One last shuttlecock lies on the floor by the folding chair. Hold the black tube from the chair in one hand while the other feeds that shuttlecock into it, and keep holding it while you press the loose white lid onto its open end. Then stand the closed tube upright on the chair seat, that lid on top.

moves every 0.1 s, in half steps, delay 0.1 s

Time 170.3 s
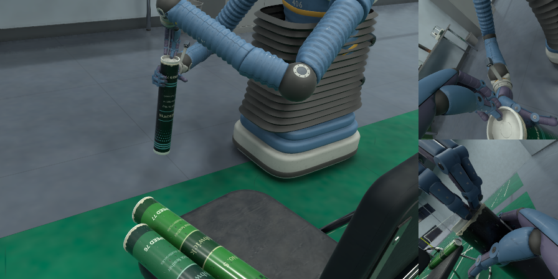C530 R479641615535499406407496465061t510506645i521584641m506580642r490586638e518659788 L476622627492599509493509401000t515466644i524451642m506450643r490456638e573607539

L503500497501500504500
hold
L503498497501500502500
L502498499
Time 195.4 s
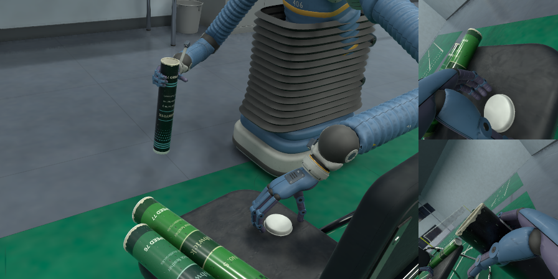C530 R480641615535499406407496465062t510505645i522584641m507580643r491585638e518658788 L551659445501600497598500521093t515513642i523405642m506405642r490405638e675584514

L504462507472502498500
L502462509467504499500
L504470507463504500500
L502478509460504500500
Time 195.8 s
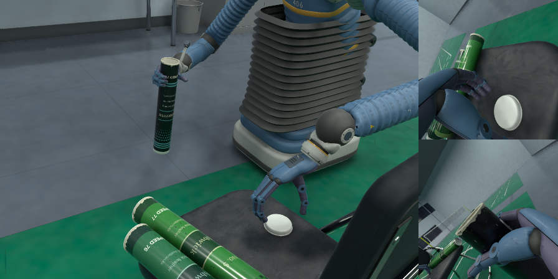C530 R480641615535499406407496465062t510505645i522584641m507580643r491585638e518658788 L551653445502597478598503519092t515512642i523405642m506405642r490405638e681578514

L502486509459504498500
L502488509459504498500
Rt501519502 L504488507458504497500
L502486506458504497500
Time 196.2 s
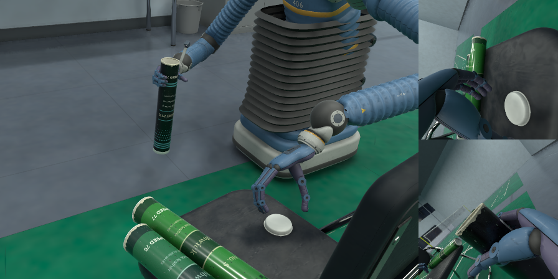C530 R480641615535499406407496465062t510505645i522584641m507580643r491585638e518658788 L552649445502587450599507515092t515512642i523405642m506405642r490405638e686575515

L501488507457506500500e507510505
L501490507456506498500e504512505
L502492506458504497500
L502496506462504498500
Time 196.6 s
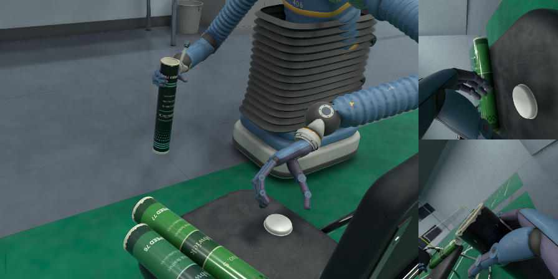C530 R480641615535499407407496465060t510507646i522584641m507580643r491585638e518658788 L552647445501567426599509509092t515512642i523405642m506405642r490405638e688576517

L502502506462504498500
L501504504465504499500
L501506504466502497500
L501508504467502499500
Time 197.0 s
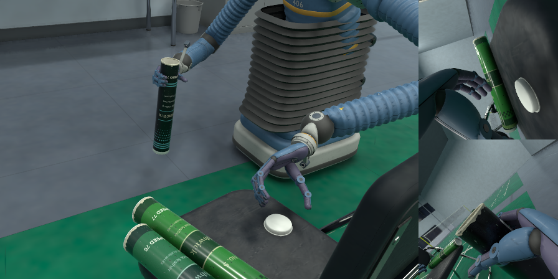C530 R480641615535499406407496465060t510507646i522584641m507580643r491585638e518658788 L552646445499545411600509504092t515512642i523405642m506405642r490405638e689581518

L501510504467504499500
L501508502470504499500
L501506502475502498500
L501502502480502498500
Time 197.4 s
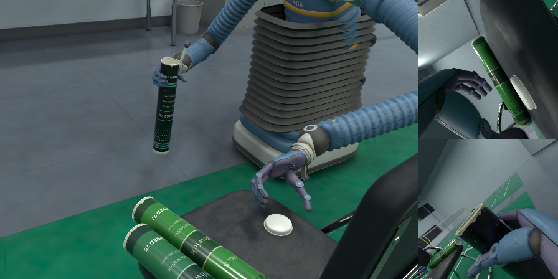C530 R480641615535499407407496465060t510507646i522584641m507580643r491585638e518658788 L552648445497523403600508499092t515512642i523405642m506405642r490405638e688588520

L500500503487502500500
hold
hold
hold
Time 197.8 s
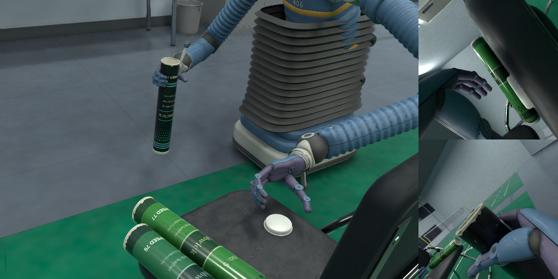C530 R480641615535499406407496465060t510507646i522584641m507580643r491585638e518658788 L552648445496514401600508497092t515512642i523405642m506405642r490405638e688592521

L502504499500498500500
L502516496
L500528494
L499534496
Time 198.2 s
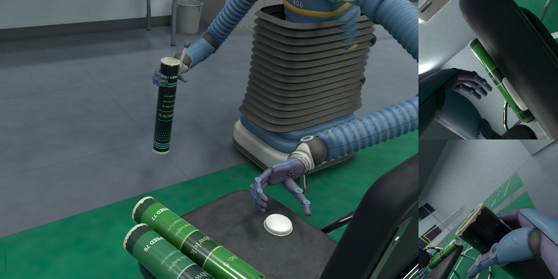C530 R480641615535499406407496465060t510507646i522584641m507580643r491585638e518658788 L552651444497514401600508498092t515512642i523405642m506405642r490405638e687593521

L500536500
L501532502e487524503
L501522502
L500512500
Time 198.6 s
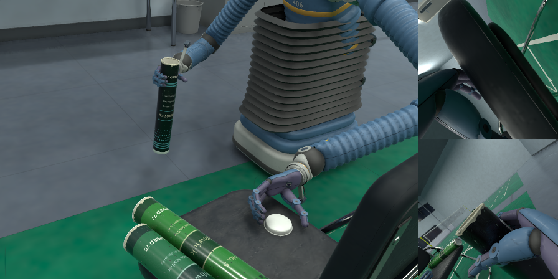C530 R480641615535499407407496465060t510507646i522584641m507580643r491585638e518658788 L552660444497514401600508498092t515512642i523405642m506405642r490405638e685598522

hold
hold
L501496502
hold
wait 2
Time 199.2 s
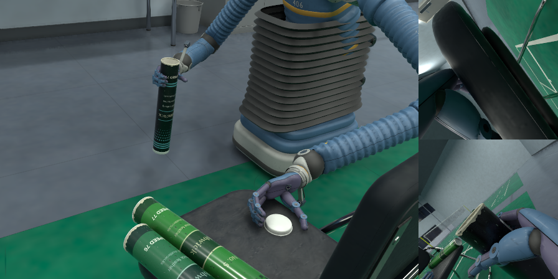C530 R480641615535499406407496465060t510507646i522584641m507580643r491585638e518659788 L552661444497514401600508498092t515512642i523405642m506405642r490405638e685600522

L501496502
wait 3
Lt500498501i501507500
Rm500496498r499496499 Li502507500
Lt500498501i502506500
Lt500498501i502505500
